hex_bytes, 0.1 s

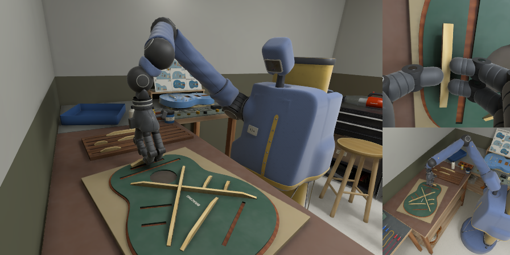R -133 340 642, 6 100 1, 63 -3 -78, 6, tips 0 -15 158, 15 13 160, -15 13 159. Base. Camera 377, 1 33 94, 100 -3 0

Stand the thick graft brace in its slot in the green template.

80180A81C800800800FFF800800800800800800800800800800800800
